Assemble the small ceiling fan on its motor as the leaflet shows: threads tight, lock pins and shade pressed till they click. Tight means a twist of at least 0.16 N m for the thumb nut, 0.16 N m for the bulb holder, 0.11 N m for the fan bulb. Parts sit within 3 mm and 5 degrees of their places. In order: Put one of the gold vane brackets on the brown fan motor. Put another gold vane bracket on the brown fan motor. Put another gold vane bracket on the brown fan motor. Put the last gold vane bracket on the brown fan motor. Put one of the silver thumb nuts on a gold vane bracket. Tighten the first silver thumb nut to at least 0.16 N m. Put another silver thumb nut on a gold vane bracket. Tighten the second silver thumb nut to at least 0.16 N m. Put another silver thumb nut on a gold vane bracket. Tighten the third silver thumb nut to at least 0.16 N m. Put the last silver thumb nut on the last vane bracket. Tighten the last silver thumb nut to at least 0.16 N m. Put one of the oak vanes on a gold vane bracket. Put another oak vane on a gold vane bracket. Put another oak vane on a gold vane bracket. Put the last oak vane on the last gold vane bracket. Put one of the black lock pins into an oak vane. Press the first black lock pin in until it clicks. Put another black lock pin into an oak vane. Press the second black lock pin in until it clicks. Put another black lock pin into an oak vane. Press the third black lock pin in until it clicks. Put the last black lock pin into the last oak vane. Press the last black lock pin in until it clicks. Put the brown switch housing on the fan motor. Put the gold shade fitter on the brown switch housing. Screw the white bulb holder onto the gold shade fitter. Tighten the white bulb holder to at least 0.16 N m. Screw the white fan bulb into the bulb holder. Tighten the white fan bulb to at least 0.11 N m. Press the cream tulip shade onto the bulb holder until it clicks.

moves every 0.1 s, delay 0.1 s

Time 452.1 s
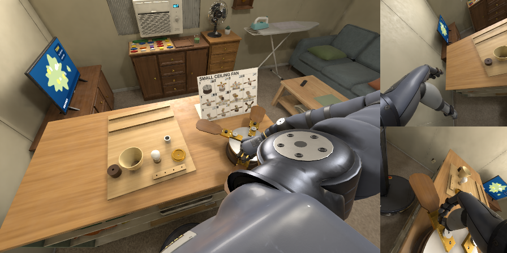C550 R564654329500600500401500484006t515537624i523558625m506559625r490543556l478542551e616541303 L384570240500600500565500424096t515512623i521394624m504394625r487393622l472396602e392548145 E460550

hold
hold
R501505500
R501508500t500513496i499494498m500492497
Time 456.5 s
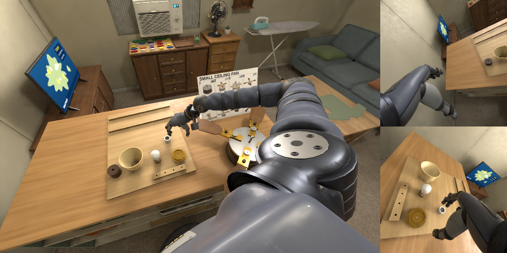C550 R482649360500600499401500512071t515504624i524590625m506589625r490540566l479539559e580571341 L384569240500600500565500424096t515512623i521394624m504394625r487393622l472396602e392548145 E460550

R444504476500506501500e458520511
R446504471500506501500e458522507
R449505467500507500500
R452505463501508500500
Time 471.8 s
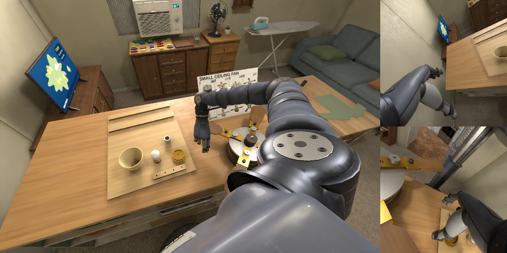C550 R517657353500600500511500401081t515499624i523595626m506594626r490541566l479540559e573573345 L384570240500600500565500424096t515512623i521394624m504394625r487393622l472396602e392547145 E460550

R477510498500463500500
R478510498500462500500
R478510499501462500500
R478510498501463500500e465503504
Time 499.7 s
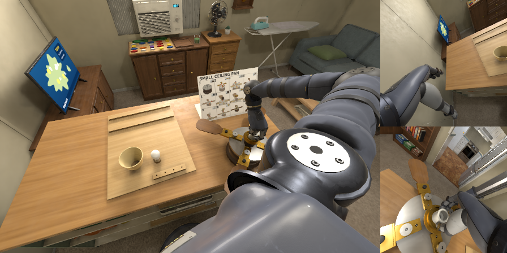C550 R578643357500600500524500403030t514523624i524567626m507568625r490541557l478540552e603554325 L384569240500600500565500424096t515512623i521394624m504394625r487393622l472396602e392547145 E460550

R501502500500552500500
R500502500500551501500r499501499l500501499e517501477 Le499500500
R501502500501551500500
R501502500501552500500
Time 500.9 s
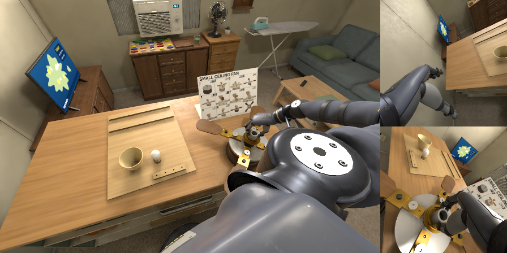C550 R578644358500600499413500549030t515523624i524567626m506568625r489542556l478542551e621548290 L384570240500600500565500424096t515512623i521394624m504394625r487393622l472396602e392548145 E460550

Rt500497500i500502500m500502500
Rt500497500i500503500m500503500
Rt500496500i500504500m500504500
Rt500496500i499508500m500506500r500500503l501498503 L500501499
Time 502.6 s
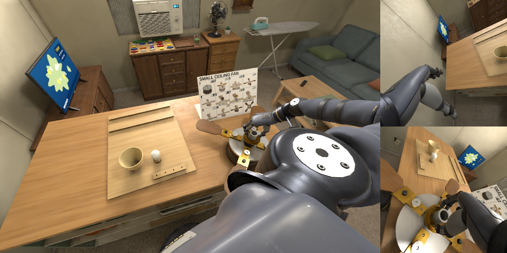C550 R578644357501600500402501520044t515517624i524576626m506576625r490540566l478540559e620551292 L384570240500600500565500424096t515512623i521394624m504394625r487393622l472396602e392547145 E460550

R500501501500448500500
R500501500499447499500
R500501499499447499500e479502541
R500501499499448500500
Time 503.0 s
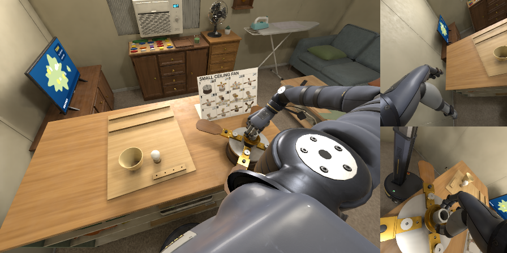C550 R578644357500600500417501445044t515517624i524576626m506576625r490540566l478540559e614554308 L384570240500600500565500424096t515512623i521394624m504394625r487393622l472396602e392547145 E460550

R500501500500448500500
R500502500500447499500
R500501500500447499500
R500501500500448499500
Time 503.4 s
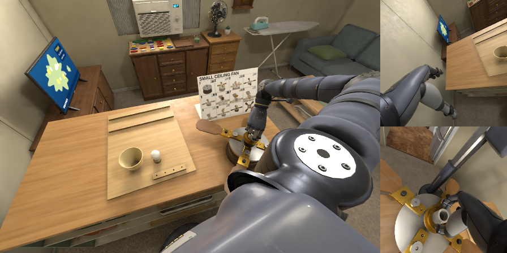C550 R578644357500600501480501402044t515517624i524576626m506576625r490540566l478540559e606554321 L384569240500600500565500424096t515512623i521394624m504394625r487393622l472396602e392547145 E460550

R500501500500448499500
R500501500500447499500
R500501500500447499500
R500502500500448499500
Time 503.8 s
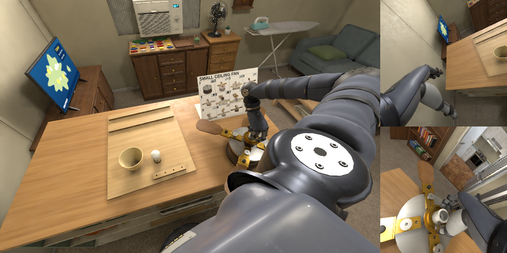C550 R579644357500600500555501417044t515517624i524576626m506576625r490540566l478540559e603555325 L384570240500600500565500424096t515512623i521394624m504394625r487393622l472396602e392548145 E460550

R500502500500449500500
R500501500500449500500e511501486 Le499500500
R500500500500448500500
R499501500501452500500t500504500i500495500m500495500
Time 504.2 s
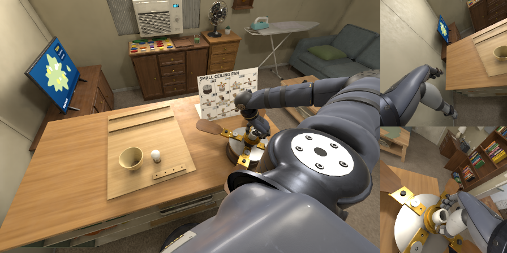C550 R579644357499600500598501480044t515517624i524576626m506576625r490540566l478540559e606554322 L384569240500600500565500424096t515512623i521394624m504394625r487393622l472396602e392547145 E460550

R500501499501470499500t500505500i500494500
Ri500494500m500495500
R500501501500499500500t500504500i500494500m500495500
Rt500504500i500496500m500495500
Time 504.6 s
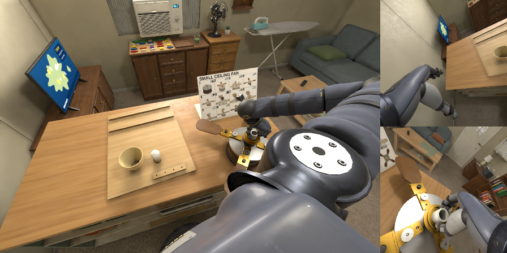C550 R578644358500600500599500516034t515521624i524571626m506571625r490540566l478540559e609553317 L384569240500600500565500424096t515512623i521394624m504394625r487393622l472396602e392547145 E460550

Rt500504500i500499500m500495500
Ri500496499m500498499
Rt501510498i499493498m500496498r500500498l501500498
R500502500500503500500t501512497i499492498m500495497r500500497
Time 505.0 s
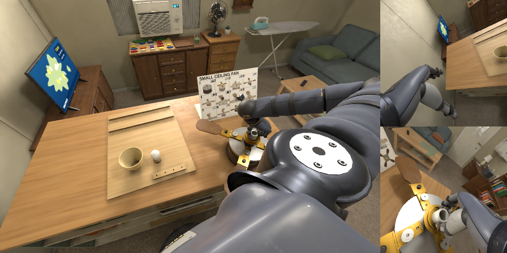C550 R578643358500600500599500516031t515522625i524569626m506569626r490540566l478540559e609553317 L384569240500600500565500424096t515512623i521394624m504394625r487393622l472396602e392547145 E460550

R500502500500521500500l501500497
R500501500500541500500t502513497i499491498m500493498r500500497
R500501500500551500500t502514497r500500497l501500498
R500501500499552500500t502515497i499491498l500500498
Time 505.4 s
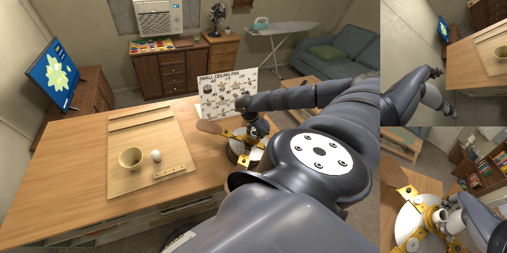C550 R579644357500600501597500476030t514523624i524568626m507568625r490540562l479540556e607554321 L384569240500600500565500424096t515512623i521394624m504394625r487393622l472396602e392547145 E460550

R500501499499552500500t503517496i498490498m499493498r500500497l500500498 L501501500
R501501499500552500500t503518496m499492498l500500498 L501501500
R500501500500552500500r500501497l500501498
R500502500500552501500l500501498 L500501499
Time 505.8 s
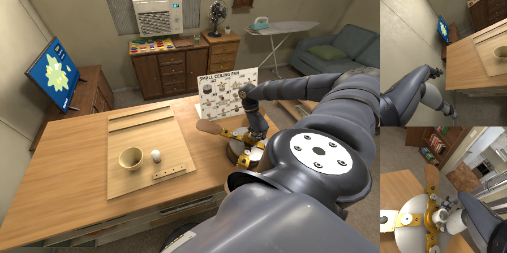C550 R578644357501600500551500414029t514523624i524567626m506567625r490540559l479540554e603554325 L384569240500600500565500424096t515512623i521394624m504394625r487393622l472396602e392547145 E460550

R500502500500552501500
R500501499500552500500r500501498l500501498e510501487 Le499500500
R501502499500552500500
R500502500501552501500
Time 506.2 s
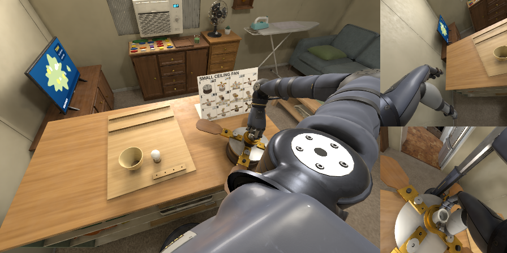C550 R578643357501600500476500403029t514523624i524568626m506567625r490541557l478541551e605554323 L384569240500600500565500424096t515512623i521394624m504394625r487393622l472396602e392547145 E460550

R501502499501551500500i499490497r500502499e519500471 Le499500500
R501502499501551500500
R500502499500552501500e521501460
R501502499500552501500
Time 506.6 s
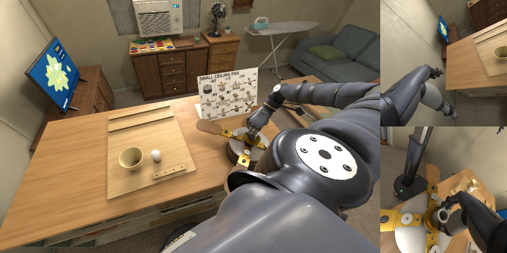C550 R578644357501600500415501448029t514523624i524567626m506567625r490543555l478542551e612554312 L384569240500600500565500424096t515512623i521394624m504394625r487393622l472396602e392547145 E460550

R501502499501552500500e518497456
R500502499501552500500t504519495
R500502499501552500500
R500501499501548500500t503514497i499492498m500494498e506480474
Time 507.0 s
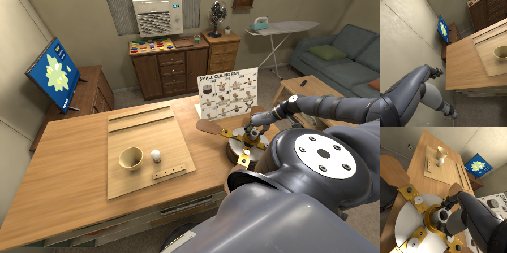C550 R578644358500600499403500524029t514523624i524568626m506567625r490543555l478542551e620553295 L384570240500600500565500424096t515512623i521394624m504394625r487393622l472396602e392547145 E460550

R500501499501530500500t501505499i499497499m500498499
Rt500499500i500501500m500501500
Rt500498500i500502500m500502500
Rt500497500i500503500m500503500
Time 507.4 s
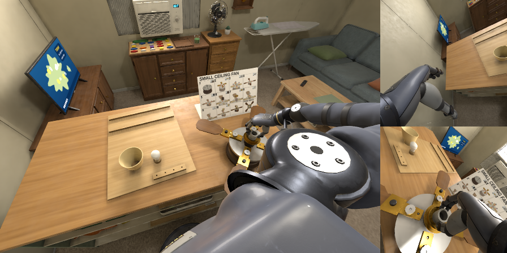C550 R578644358500600500418500557032t514522624i524569626m506569626r490543555l478542551e621547289 L384570240500600500565500424096t515512623i521394624m504394625r487393622l472396602e392547145 E460550

R500501499500500500500t500496500i500504500m500504500
Rt501495500i500506500m500507500r500498504l500499504
Rt501497500r500499503l500499503
Ri499503500r500498507l501498506
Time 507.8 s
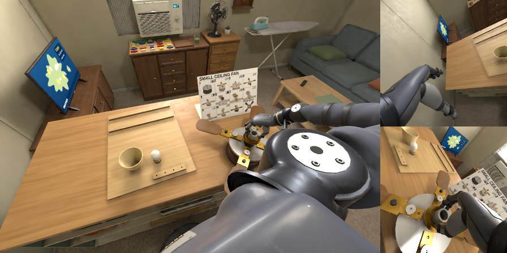C550 R578644357500600500418500557042t514517624i524575626m506575626r490542558l478541553e621547289 L384570240500600500565500424096t515512623i521394624m504394625r487393622l472396602e392547145 E460550

Rr500499504l500500503
Rl500500503
Rr500500502l500500502
hold
Rr500500502
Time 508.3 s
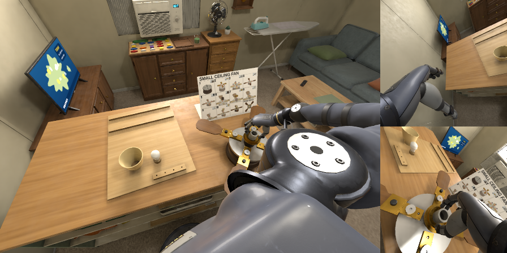C550 R578644357500600500418500557045t515517624i523576626m506577626r490541564l478540558e621547289 L384570240500600500565500424096t515512623i521394624m504394625r487393622l472396602e392547145 E460550

Rr500500502l501500501
R500501500500496500500
R500501500500478500500
R500502500500459500500r500500501l500499501
R500501500500450500500e492519528
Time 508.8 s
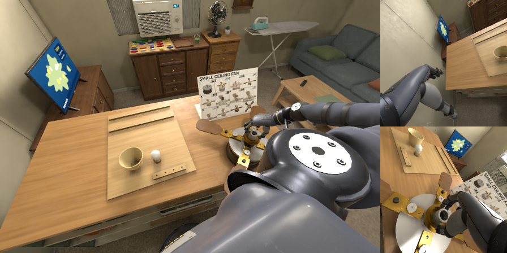C550 R578644357500600500411500545045t515517624i523576626m506577626r490541565l479540559e621549290 L384570240500600500565500424096t515512623i521394624m504394625r487393622l472396602e392547145 E460550

R500501501500448500500
R500502501500447500500e485507540
R500501500499447500500
R500500499499448499500
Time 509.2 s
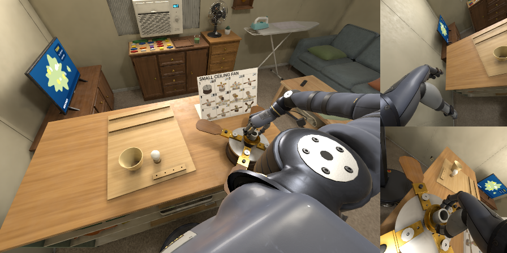C550 R578644357500600501404500471045t515517624i523576626m506577626r490541566l479539560e616555303 L384570240500600500565500424096t515512623i521394624m504394625r487393622l472396602e392547145 E460550

R500501499500448499500
R500502500500447499500
R501502500499447499500
R500501500499448499500
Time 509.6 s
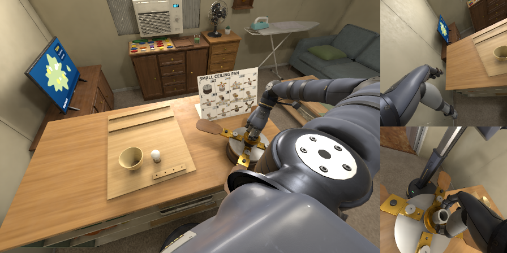C550 R578644357499600501453500412045t515517624i523576626m506577626r490541566l479539560e608554319 L384569240500600500565500424096t515512623i521394624m504394625r487393622l472396602e392547145 E460550

R500501500500448499500
R500501500500447499500
R500501500500448499500
R500502500500448499500
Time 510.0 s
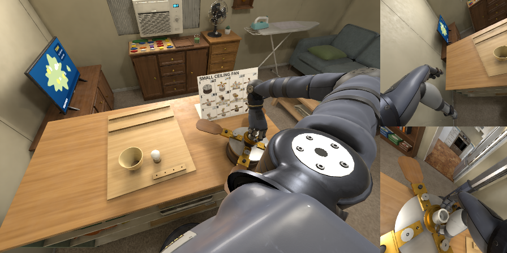C550 R578643357500600500529500404045t515517624i523576626m506577626r490541566l479539560e603555325 L384569240500600500565500424096t515512623i521394624m504394625r487393622l472396602e392547145 E460550

R500502500500448500500
R500501500500448500500
R500501500501448500500e511500486 Le499500500
R500501500501448500500
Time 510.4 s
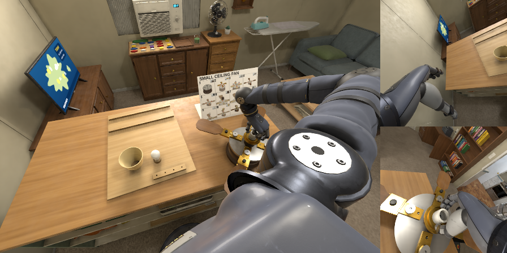C550 R579644357500600500588500453045t515517624i523576626m506577626r490541566l479539560e604554324 L384569240500600500565500424096t515512623i521394624m504394625r487393622l472396602e392547145 E460550

R499501500500452500500t500504500i500495500m500495500
R500500499500470499500t500505500i500494500e510499485 Le499500500
Rt500505500i500494500m500494500
Rt500504500i500494500m501494500
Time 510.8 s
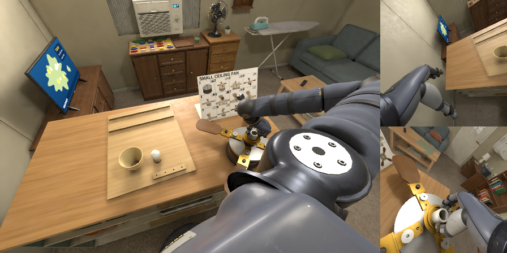C550 R578643357500600499599500516038t515519624i523573626m506573626r490541566l479539560e609553317 L384569240500600500565500424096t515512623i521394624m504394625r487393622l472396602e392547145 E460550

Rt500504500i500494500m501494500
Rt500499500i500499500m500497500
Rt501506499i500496499m500497499r500500499l500500499
Rt502513497i499494498m499495497r500500497l501500498
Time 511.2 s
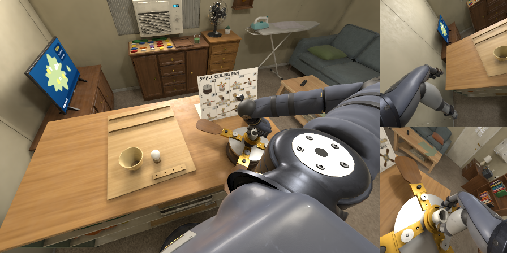C550 R579643357500600500599500516032t515522625i524569626m507569626r490541566l479539560e610554316 L384569240500600500565500424096t515512623i521394624m504394625r487393622l472396602e392547145 E460550

R499502500500503500500t502518496i499491498m500492497l501501497
R500502500500521500500i499491498m500492497r500500497
R500502500500541500500t502517496i499490497m500491497r500500497l501500497
R500502500500551500500l500500498
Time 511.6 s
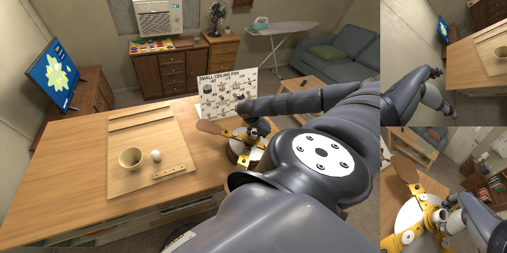C550 R578644358500600500600500504029t515523624i524568626m506568625r490541563l479539557e608554319 L384569240500600500565500424096t515512623i521394624m504394625r487393622l472396602e392547145 E460550

R500501500500552500500r500500497l500500498
R501501500500552500500i498491498r500500497l500500498
R500502500499552501500
R500502500500552501500r499501497l500501498
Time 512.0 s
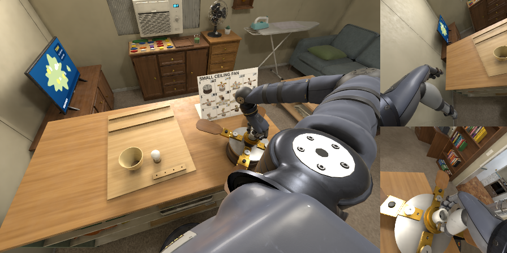C550 R578644357501600500574500433029t514523624i524567625m506568625r491540560l479539554e603555325 L384569240500600500565500424096t515512623i521394624m504394625r487393622l472396602e392547145 E460550

R501501499500552500500
R501502499500552500500
R501502500500552501500t503517496r500501499l500501499
R501501499500552501500e514501482 Le499500501
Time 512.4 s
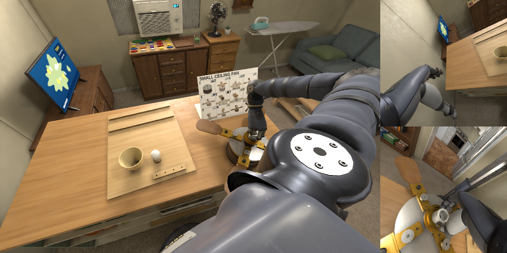C550 R578644357501600500505500400029t514523624i524567625m506567625r490541557l478540552e603554325 L384569240500600500565500424096t515512623i521394624m504394625r487393622l472396602e392547145 E460550

R501502499500552500500
R501502499500552500500t504518496m500492498r500501499l500501499e519502470
R501502499500552500500
R500502499501551501500e521502461
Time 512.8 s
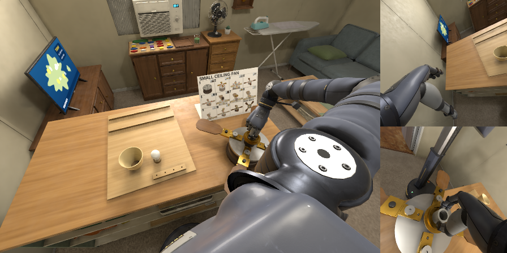C550 R578644357501600500433500426029t514523624i524567625m506568625r490542556l478541551e610554316 L384569240500600500565500424096t515512623i521394624m504394625r487393622l472396602e392547145 E460550

R501502499501551500500
R501502499501552500500e518497456
R501502498501552500500
R500502498501552500500e511488461
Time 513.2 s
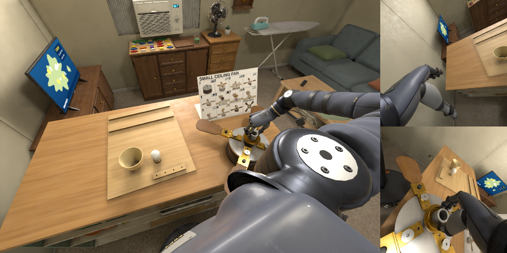C550 R578644358500600499400500494029t515523624i524568626m506568625r490543556l478542551e618554299 L384570240500600500565500424096t515512623i521394624m504394625r487393622l472396602e392547145 E460550

R500502499501548500500t503513497i499493498m500494498 Le498502501
R500501499501530501500t501504499i500498499m500498499
R500501498501511500500t500499500i500501500m500501500
Rt500498500i500502500m500502500
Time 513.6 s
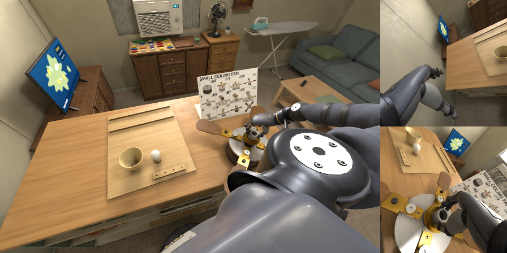C550 R578644358500600500417500556030t514523624i524568625m506568626r490543556l478542551e621549289 L384570240500600500565500424096t515512623i521394624m504394625r487393622l472396602e392547145 E460550

Rt501497500i500503500m500503500
Rt501496500i500504500m500504500
Rt501495500i500507500m500507500r500500503l501498503
Rt500497500i500505500m500505500r500499503l500499503
